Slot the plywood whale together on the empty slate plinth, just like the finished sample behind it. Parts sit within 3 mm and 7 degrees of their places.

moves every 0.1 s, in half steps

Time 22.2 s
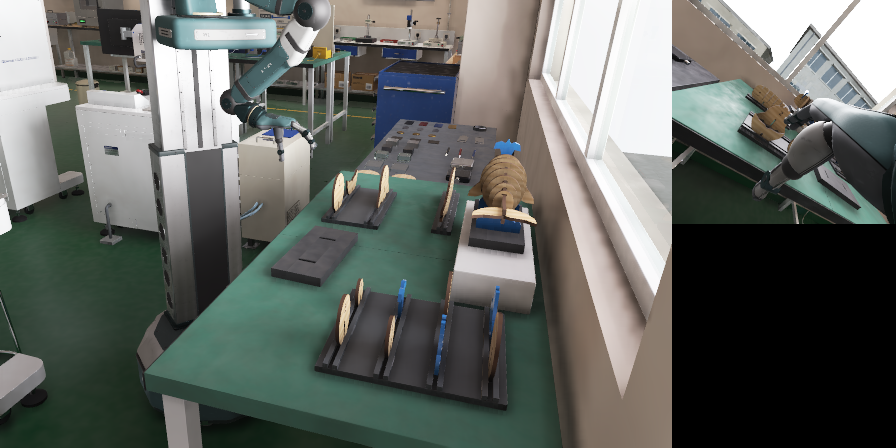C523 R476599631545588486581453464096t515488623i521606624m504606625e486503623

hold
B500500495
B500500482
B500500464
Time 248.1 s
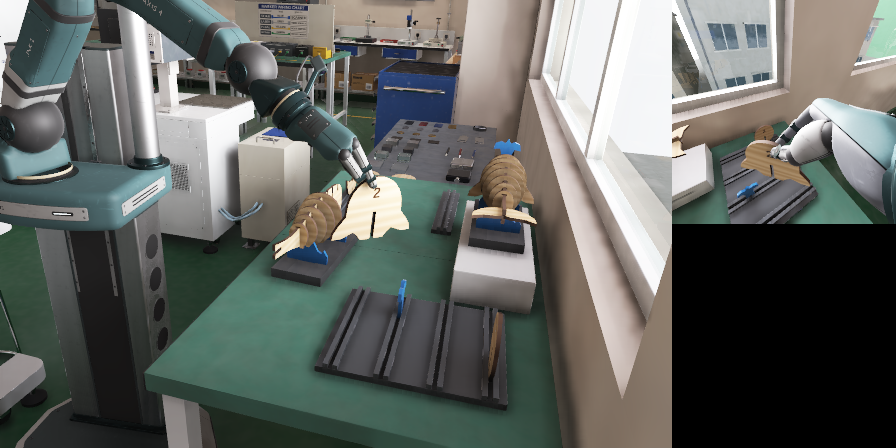C523 R513557445558577525540500408000t515539625i516556626m507544564e395485493

B478500495
B472500493
B467500492
B462500490
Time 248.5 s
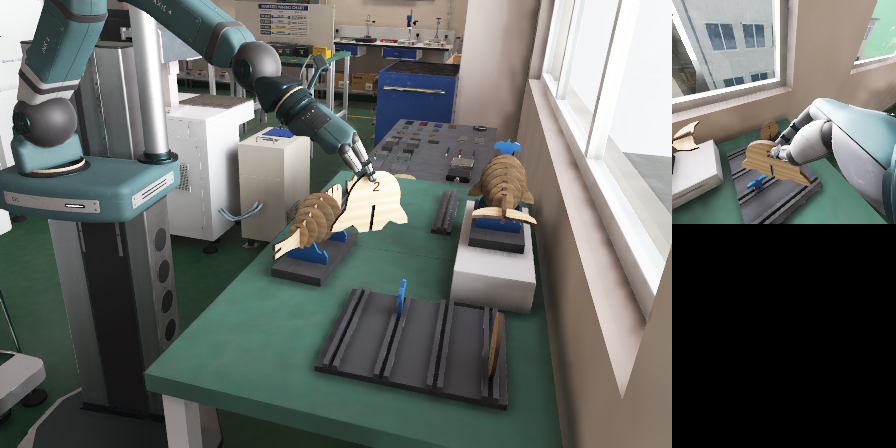C523 R514557454559577524538500408000t515539625i516556626m507544564e396486503

B458500489
B453501488
B448501487
B444501487
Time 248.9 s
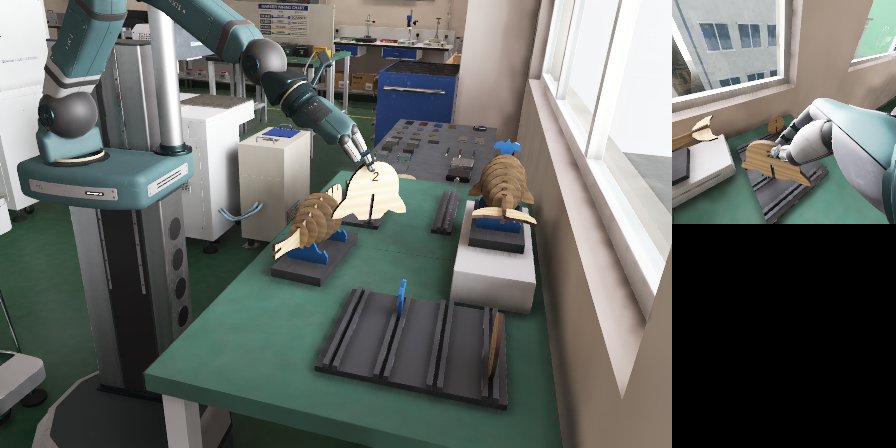C523 R515557467560577522535500406000t515539625i516556626m507544564e399486520

B441501487
B437501485
B434501484
B431501484
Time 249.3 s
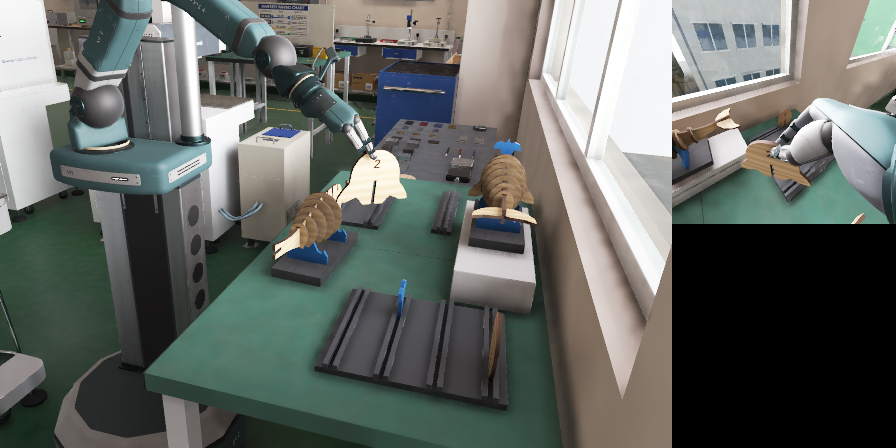C523 R517557486561577519531500405000t515539625i516556626m507544564e404486543

B429501483
B426501482
B425501481
B423501481
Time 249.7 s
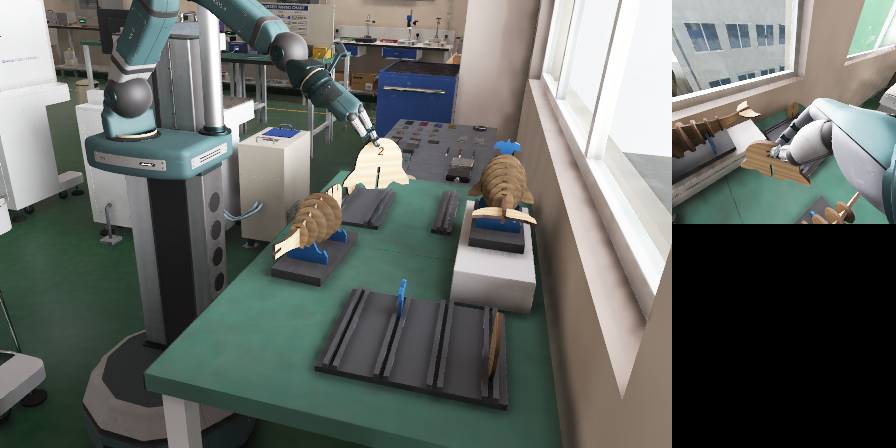C523 R520557505561577517526500404000t515539625i516556626m507544564e410486570

B422501481
B421501481
B421502481
B421502480
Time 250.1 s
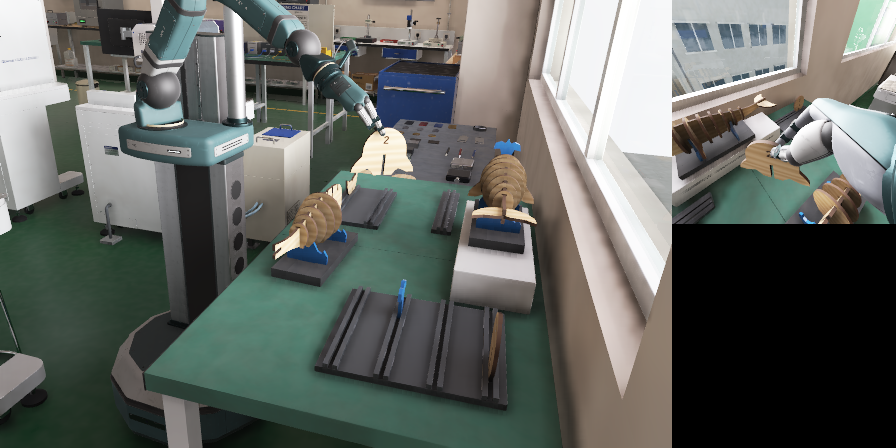C523 R525557530562577513520500402000t515539625i516556626m507544564e419486599

B422502481
B422501483
B424501483
B425501482
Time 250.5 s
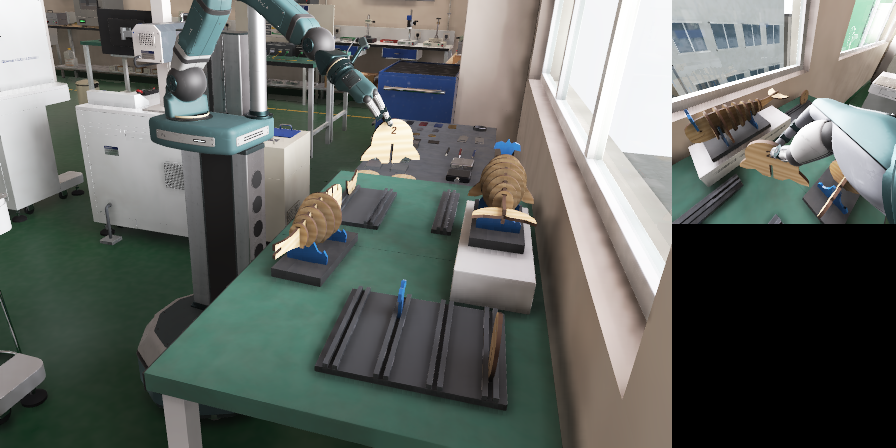C523 R532557553563577510515500401000t515539625i516556626m507544564e429486626

B427502481
B430501483
B433501485
B435501485
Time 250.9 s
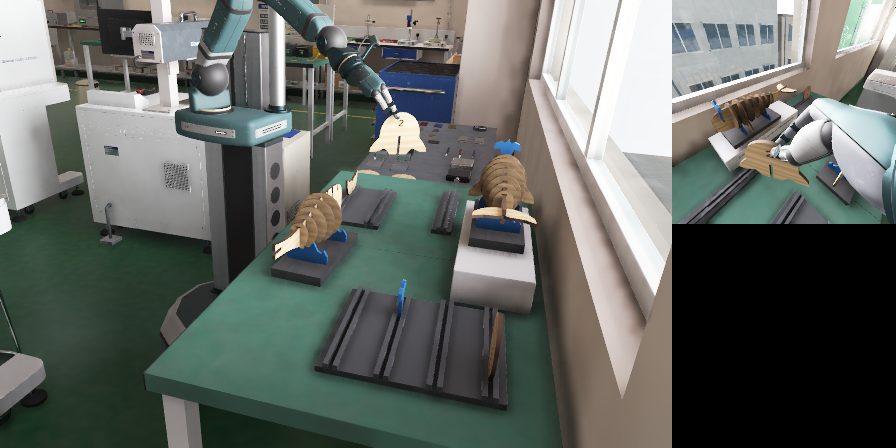C523 R539557572563577506510500401000t515539625i516556626m507544564e440486651

B438501484
B442501486
B446501487
B450501488
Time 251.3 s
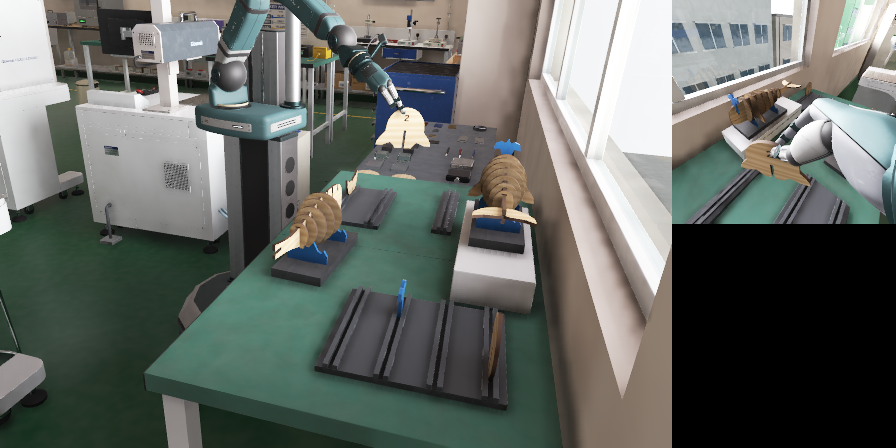C523 R544557588563577504506500400000t515539625i516556626m507544564e449486671

B455501490
B459501491
B464500493
R500500500500500500500t502508498i501491497 B469500494
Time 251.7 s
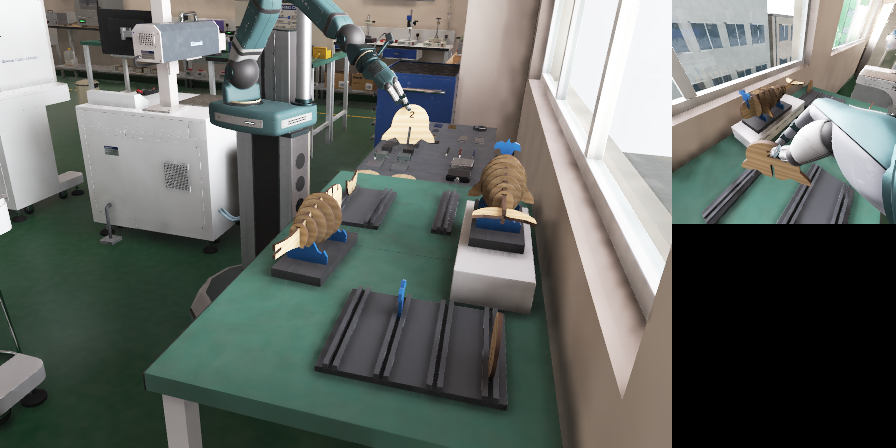C523 R549557597564577502503500400000t515539625i516556626m507544564e457486686

B475500494
B479500494
B485500496
B490500497
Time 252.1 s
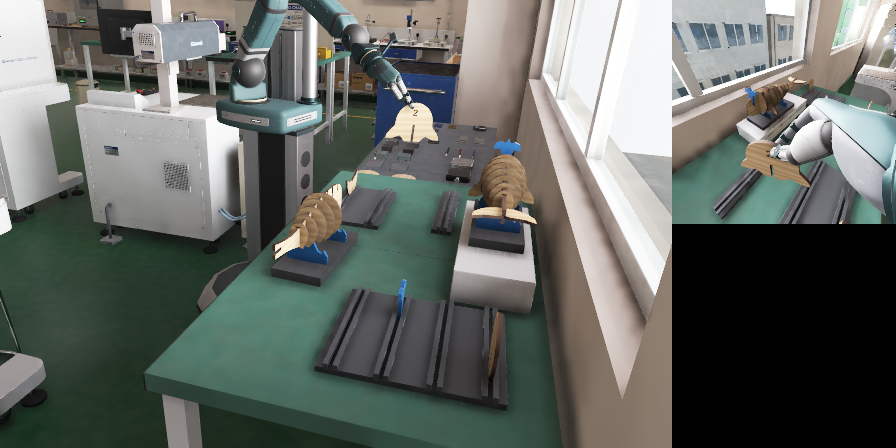C523 R552557604563577501502500400000t515539625i516555626m507544564e461486693

hold
hold
hold
hold
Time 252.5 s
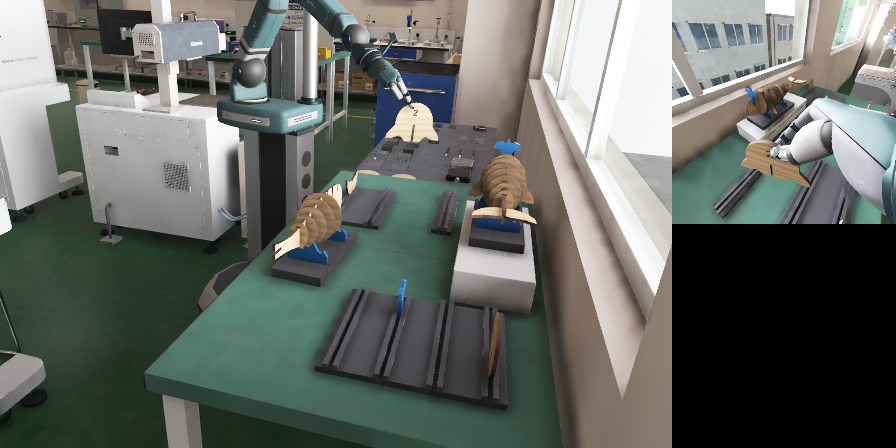C523 R552557604564577501502500400000t516539625i516555626m507544564e461486694

hold
R490500481500504500500
R480500458500506500500
R467500432498510498500
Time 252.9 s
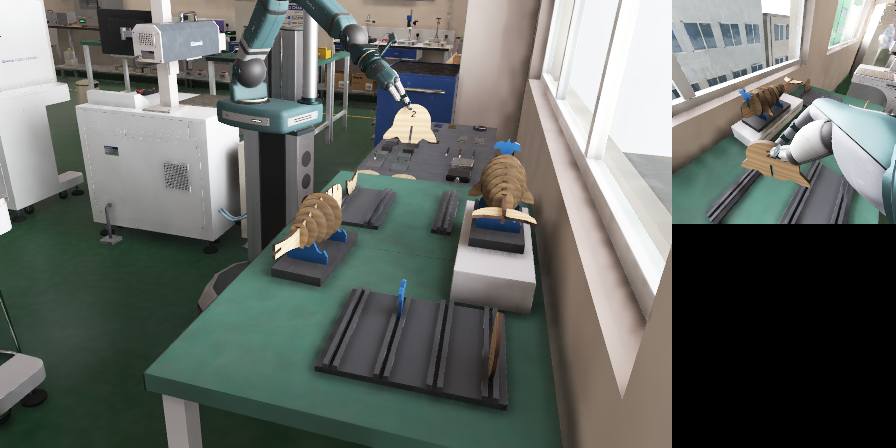C523 R550557599564577499499500400000t516539625i516555626m507544564e461487692

R457498415498514498500
R447500406498516498500
R444500404498516498500
R439498405498516498500
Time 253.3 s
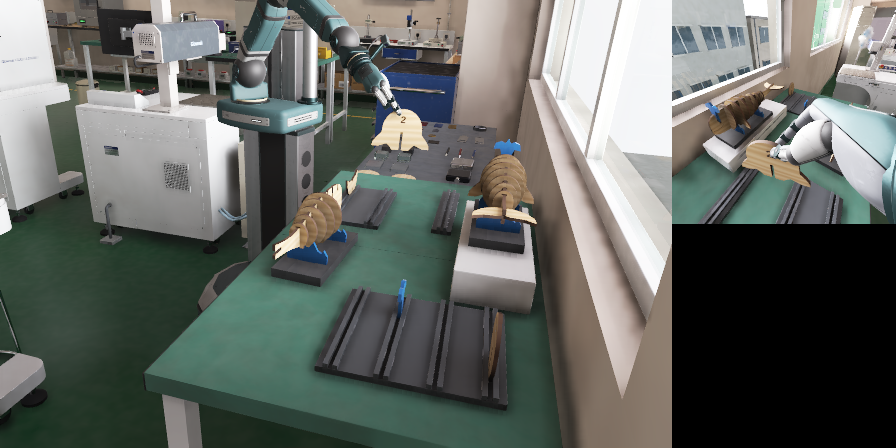C523 R539557579564576491488499401000t516539625i516555626m507544564e461491684

R435498409498516498500
R431500410498516498500
R429500410498516498500
R426500414498516500500
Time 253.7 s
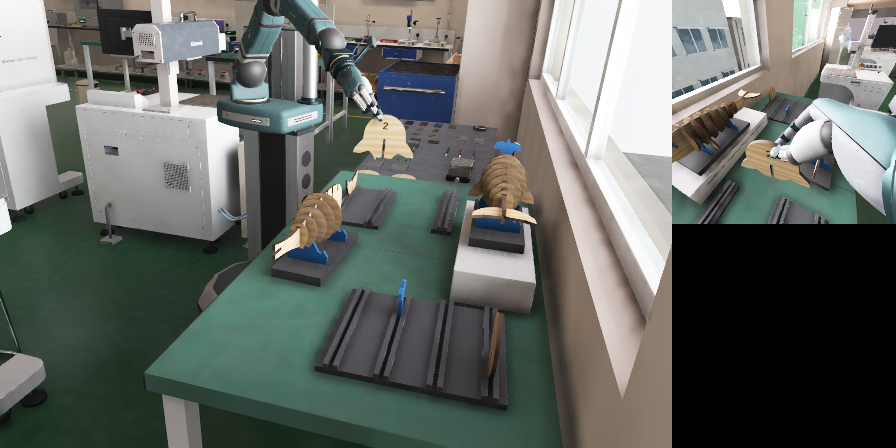C523 R526557561563576484477499403000t516539625i516555626m507544564e458497675

R422500416496516500500
R420498419496516500500
R420500421498516498500
R418500423498516498500
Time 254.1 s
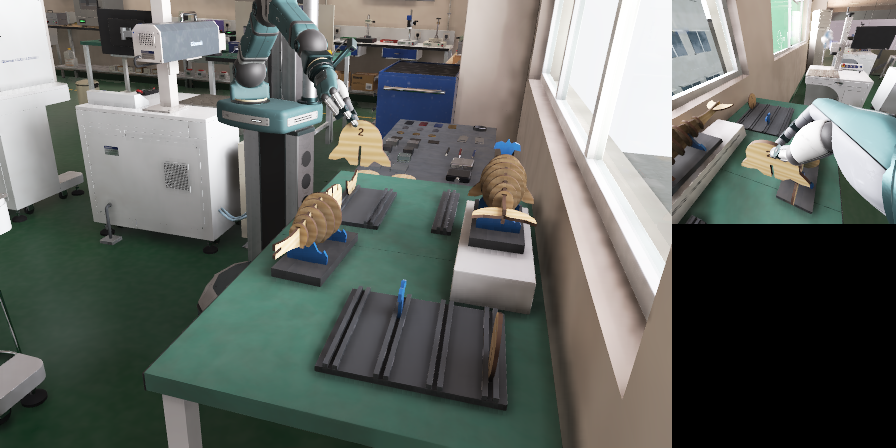C523 R511557544562575476466498406000t516539625i516555626m507544564e455504667

R415502425496514500500
R415510431496514500500
R424520440498512500500
R452536463498508500500
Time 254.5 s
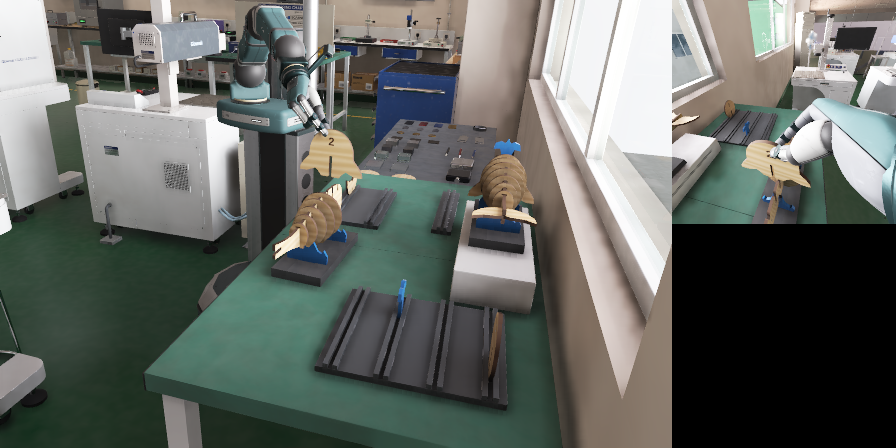C523 R495560531559575470458497409000t516539625i516555626m507544564e450513659

R479544486
R494532499
hold
R498502500
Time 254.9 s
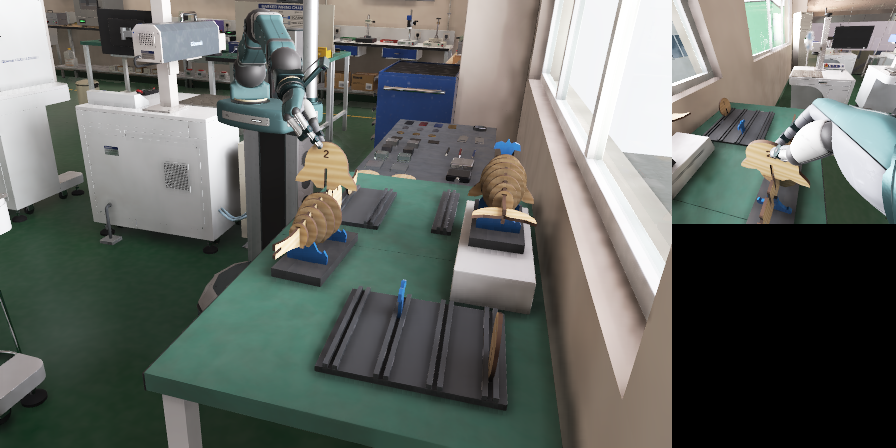C523 R494566530559574469457496410000t516539625i516555626m507544564e449516657

hold
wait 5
R500498500
hold
hold
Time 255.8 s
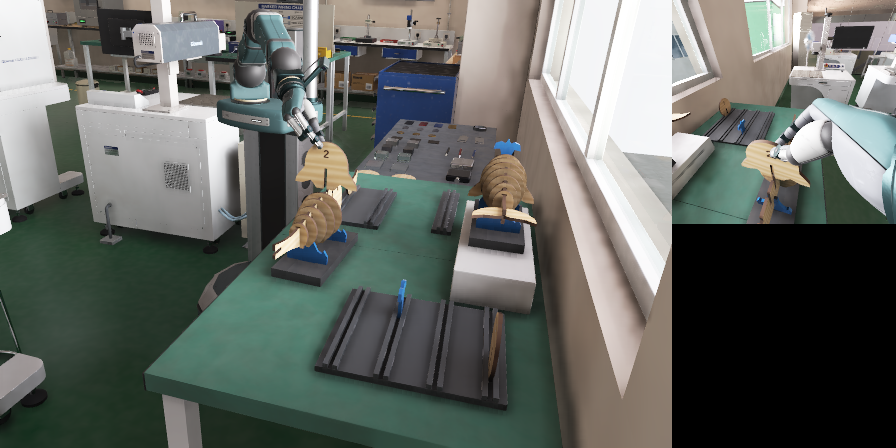C523 R494566530559574469458496410000t516539625i516555626m507544564e449516657

hold
R502500502
R502506502
R502520502
R500538500
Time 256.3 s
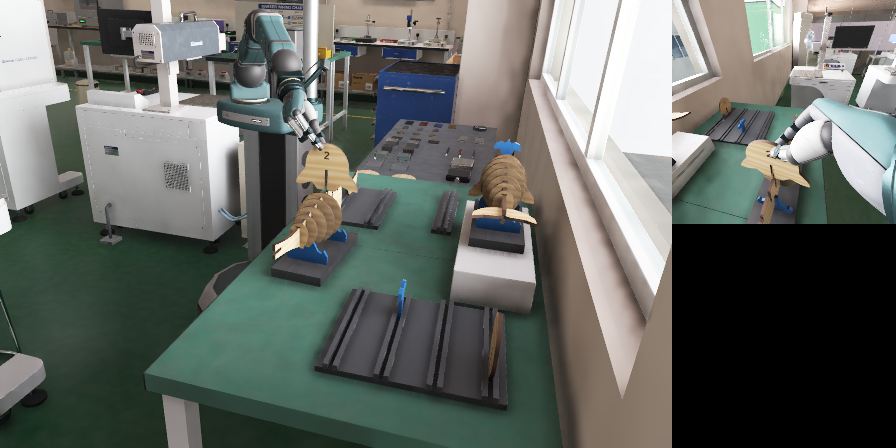C523 R494567530559574469458496410000t516539625i516555626m507544564e449516657

R500548500
R500550500
R500546502
R500538500
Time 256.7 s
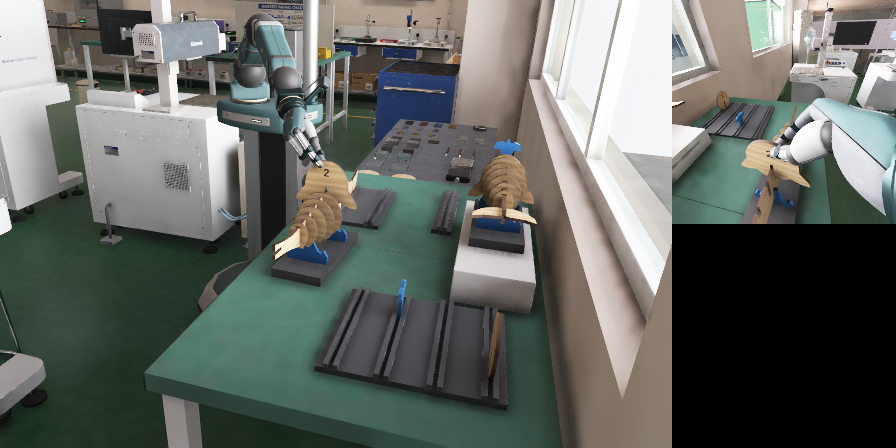C523 R494577530559574469458496409000t516539625i516555626m507544564e450519656

R500524500
R500510500
hold
hold
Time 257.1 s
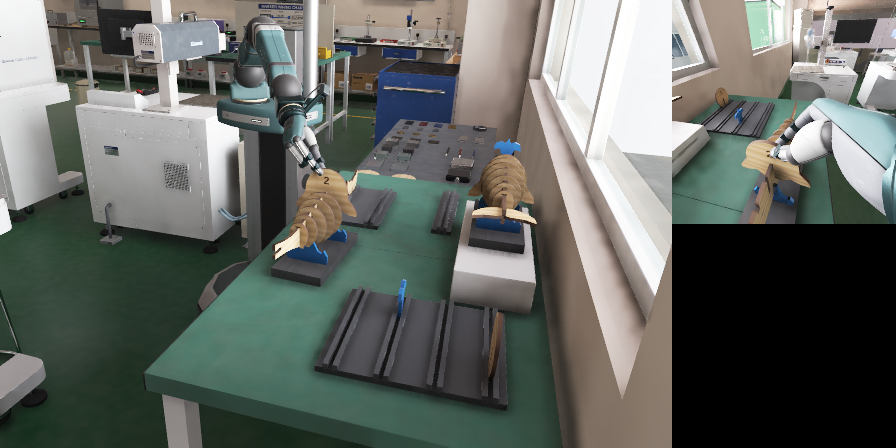C523 R494581530559574469458496409000t516539625i516555626m507544564e450520655

hold
R500502500
R498504502498500500500
R498514502
R498524500
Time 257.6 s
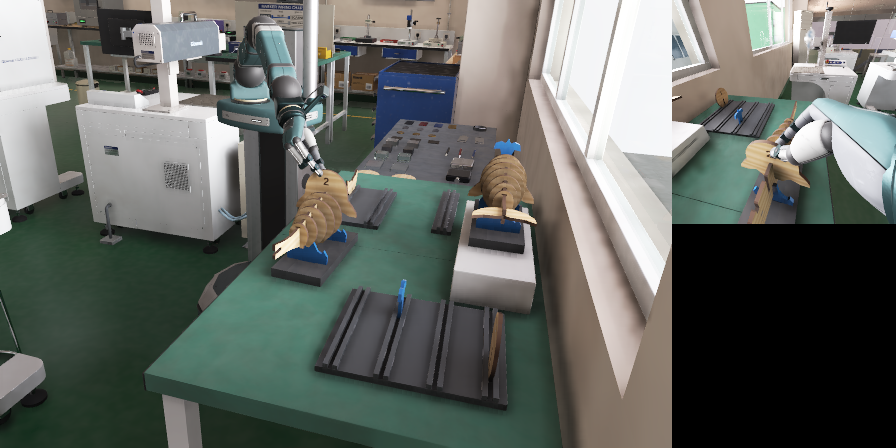C523 R494582530559574468458495410000t516539625i516555626m507544564e450521655

R498536500
R498538500
R500536500
R500528500
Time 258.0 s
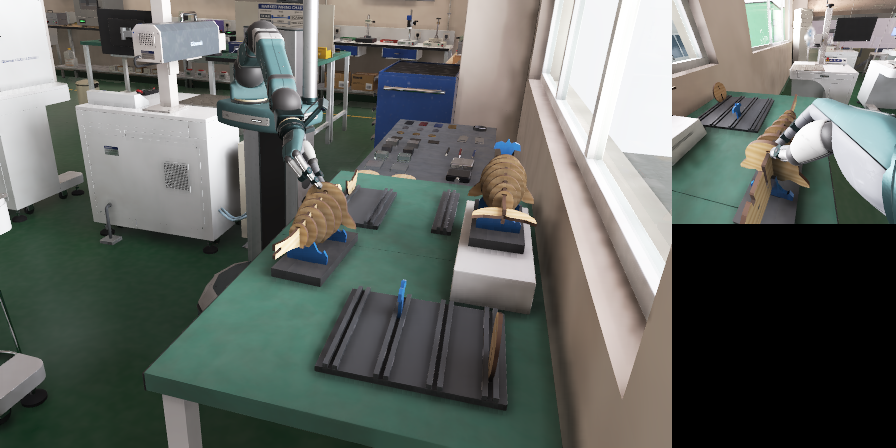C523 R494589530559574468458495410000t516539625i516555626m507544564e450524654

R500518500
hold
hold
hold
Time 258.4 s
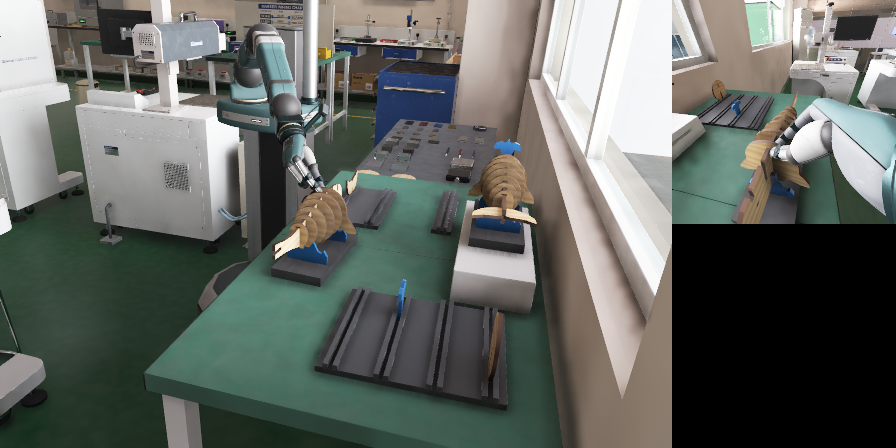C523 R494592530559574468458495410000t515538625i516555626m507544564e450525653

Rt500506498i501493498
Rt500502499i500498499
Rt500499500i500501500
Rt500497500i499503500
Rt500495500i499505500
Rt500493499i499507499m500498503
Rt500496499i500504499m500499507
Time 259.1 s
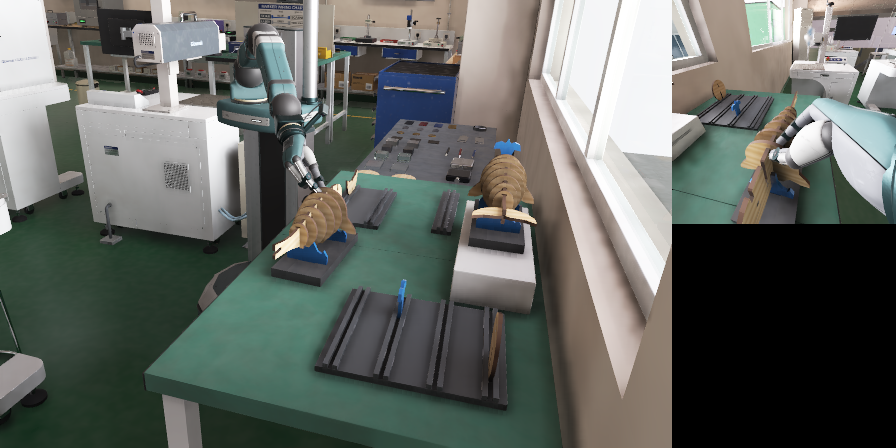C523 R494592530559574468458495410002t515535625i516559626m507544564e450525653

Ri500501500
R498498502t500501500
R489486507m500500502
R481468510500502500500t500499500i500501500m500500502
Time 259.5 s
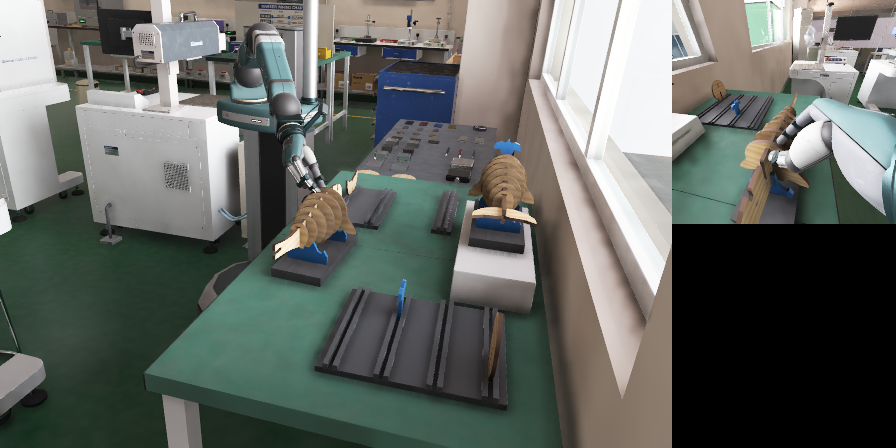C523 R493591530559574468457495410005t515532624i516561626m507543571e450524654

R483438510m500500502
R489412507m499500502
R492394503500500502500m499501502
R487390505
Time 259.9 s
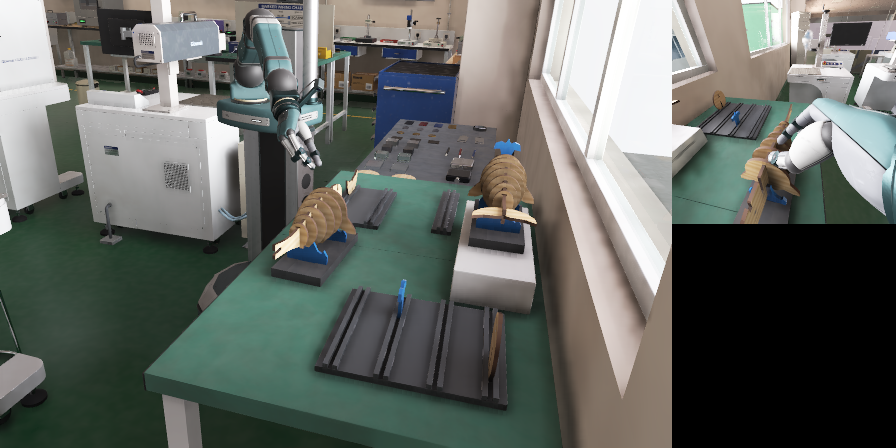C523 R491578532559574467457495410007t515531624i516562626m506543573e448514658

R467400513500502504500
R441418524499502508500
R416448534499504510500
R403474540499504512500
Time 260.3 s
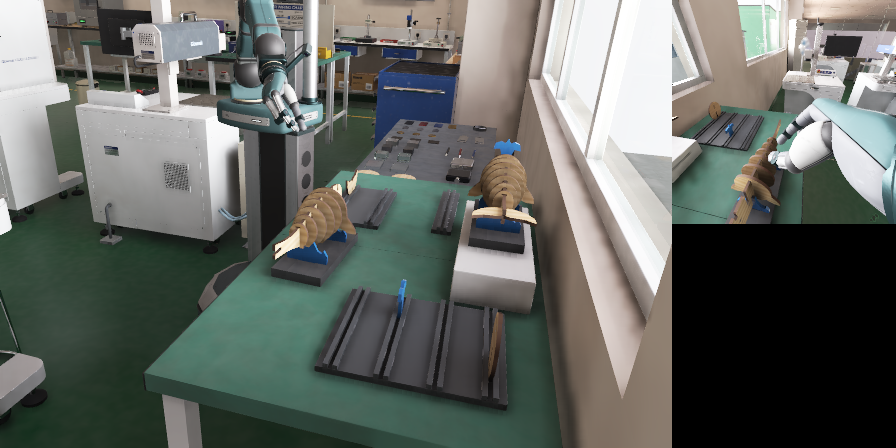C523 R479558536555576466455492411007t515531624i516563626m506544574e443502665

R401492548501504514500
R400498552501504514500
R400500554501504514500
R400500556501504514500
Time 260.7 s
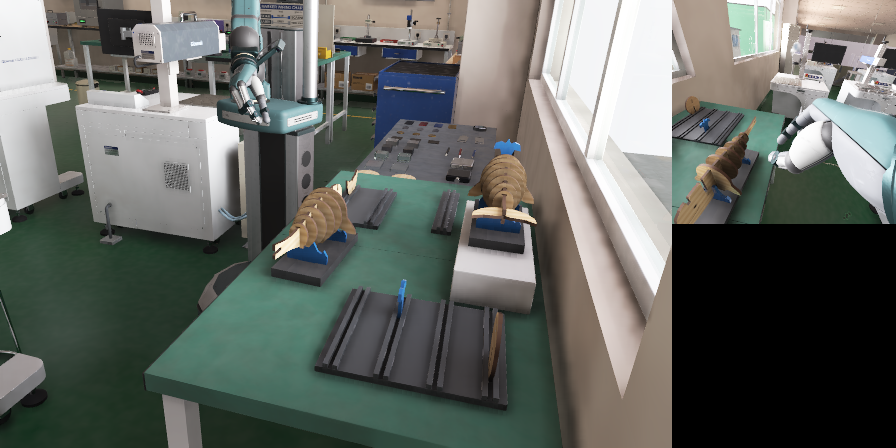C523 R461557545548580464454488412007t515531624i516563626m506544574e436491675

R403500560501504514500
R405500565503504514500
R406500569503504514500
R410500569503506514500
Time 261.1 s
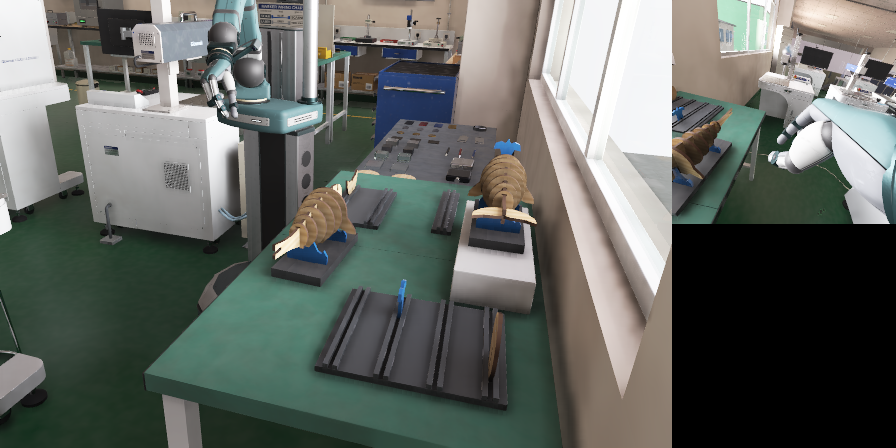C523 R439557559537585462452483414007t515531624i516563626m506544574e430483686

R414500574503504514500
R416498578503504514500
R417498580505504515500
R421500582505504515500
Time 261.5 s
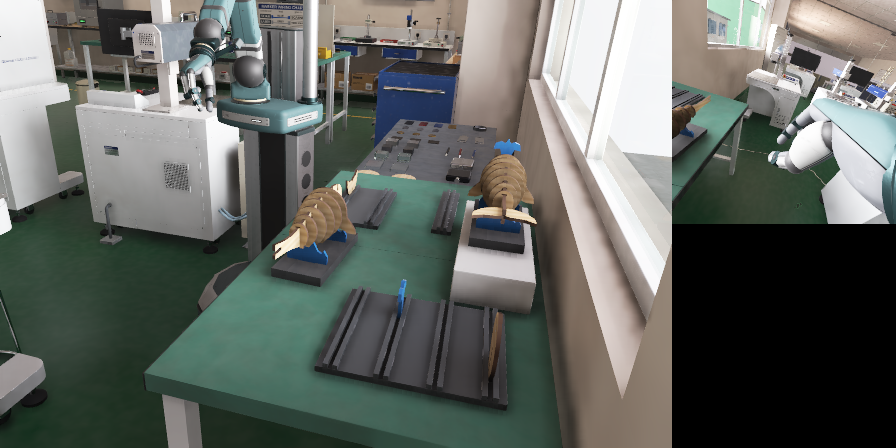C523 R422557575527589462451479415007t515531624i516563626m506544574e426477698

R425500587505504515500
R428500589505504515500
R434500590507504515500
R441500586507504515500
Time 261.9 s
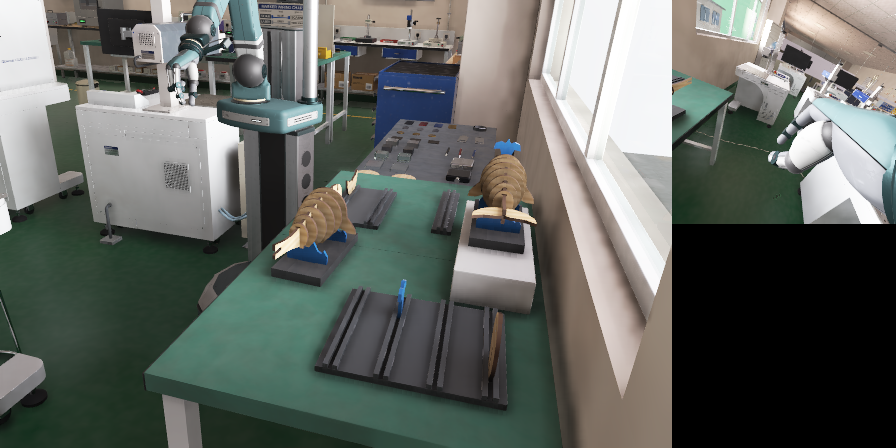C523 R409557591517591463451476416007t515531624i516563626m506544574e426473712

R452500571505504513500
R469500551503502508500
R483500526504502504500
hold
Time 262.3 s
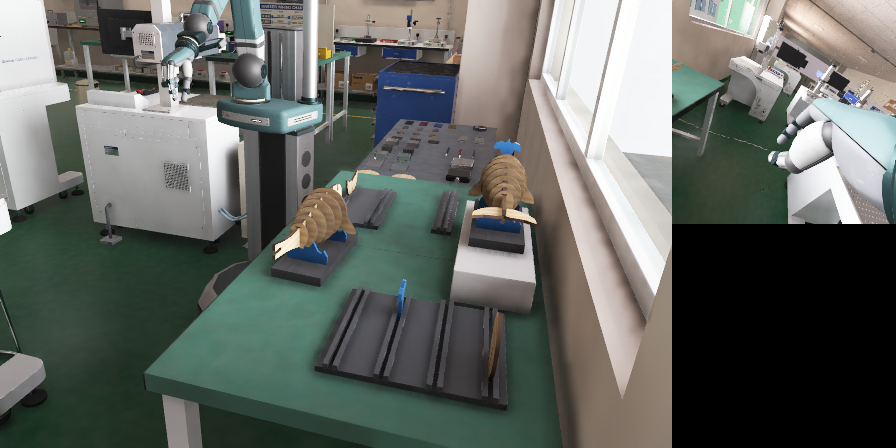C523 R401557604510593465451474417007t515531624i516563626m506544574e427471721

R496500500
hold
hold
hold
B501500502
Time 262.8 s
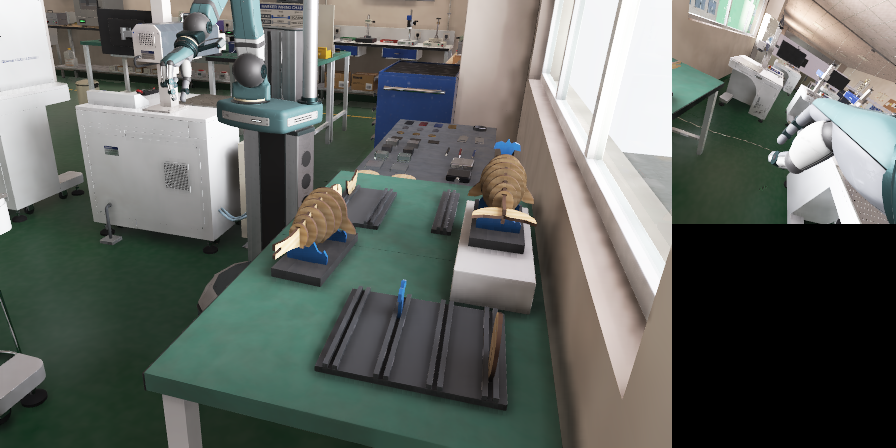C523 R400557604510594466451475417007t515531624i516563626m506544574e427471721

B506500506
B513500513
B521500520
B529501527
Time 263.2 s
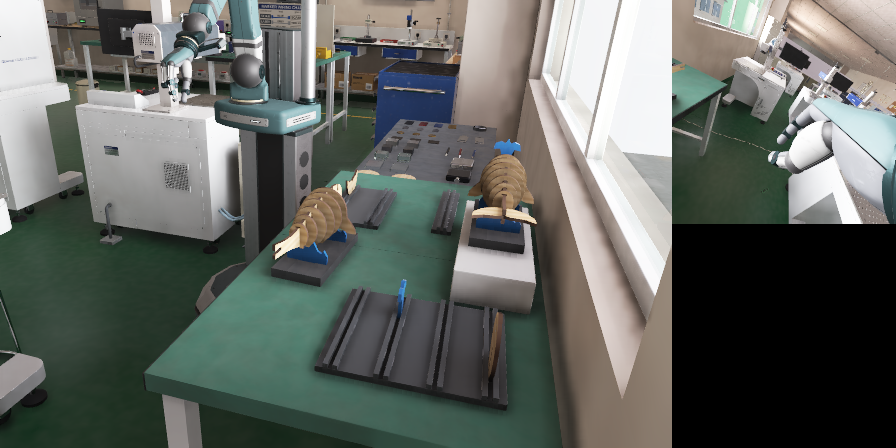C523 R402557599511594466453475415007t515531624i516563626m506544574e425471717

B536501533
R500500498 B542501539
B548502544
R502500498 B554503551
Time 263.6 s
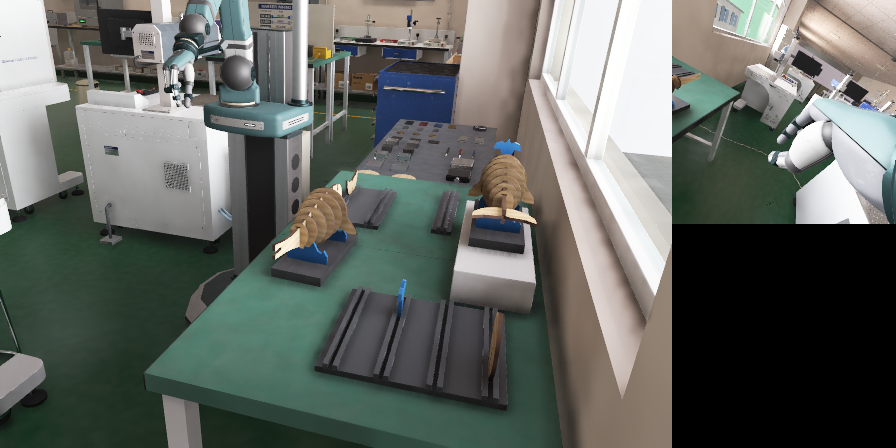C523 R410557582514594468463475411007t515531624i516563626m506544574e420471701

B559503554
B563503557
R500500500500500500500 B567504561
B570504566
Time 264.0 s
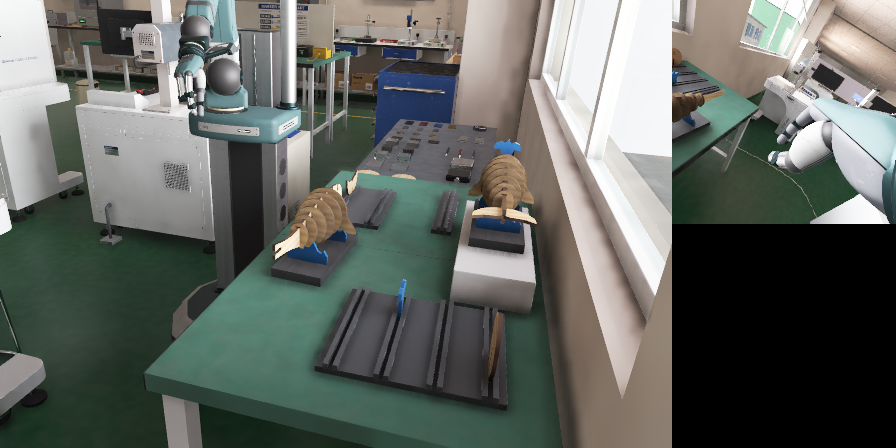C523 R425557557520594471478475406007t515531624i516563626m506544574e415471676

B573505567
B575505569
R502500500 B577505570
B577505569
